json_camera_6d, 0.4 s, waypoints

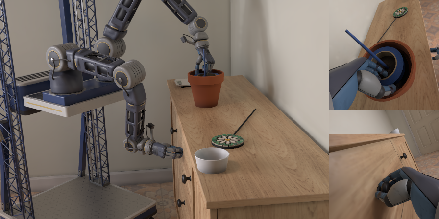R 65 164 1886, 99 7 8, 7 19 -98, 8, tips 11 28 103, 16 49 103, 0 48 104, -11 47 102. L 157 -152 2010, -30 92 25, -71 -39 59, 14, tips 12 -20 104, 13 -58 105, 5 -37 62, -8 -34 56. Camera 1369, -4 -96 -29
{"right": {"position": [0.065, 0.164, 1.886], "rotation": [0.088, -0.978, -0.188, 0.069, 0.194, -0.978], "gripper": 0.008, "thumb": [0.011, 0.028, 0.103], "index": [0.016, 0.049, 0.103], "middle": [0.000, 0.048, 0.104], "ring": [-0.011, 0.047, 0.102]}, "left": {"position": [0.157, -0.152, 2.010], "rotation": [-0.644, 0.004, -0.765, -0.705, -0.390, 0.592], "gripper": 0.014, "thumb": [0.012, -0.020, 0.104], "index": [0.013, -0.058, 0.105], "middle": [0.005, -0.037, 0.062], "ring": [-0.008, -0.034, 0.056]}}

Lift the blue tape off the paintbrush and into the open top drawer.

{"right": {"position": [0.039, 0.171, 1.883], "rotation": [0.093, -0.976, -0.199, 0.064, 0.205, -0.977], "gripper": 0.000, "thumb": [0.018, 0.063, 0.083], "index": [0.017, 0.031, 0.095], "middle": [0.004, 0.039, 0.099], "ring": [-0.010, 0.047, 0.102]}, "left": {"position": [0.157, -0.152, 2.011], "rotation": [-0.634, -0.018, -0.773, -0.707, -0.392, 0.589], "gripper": 0.009, "thumb": [0.012, -0.021, 0.104], "index": [0.013, -0.050, 0.105], "middle": [0.005, -0.037, 0.062], "ring": [-0.008, -0.034, 0.055]}}
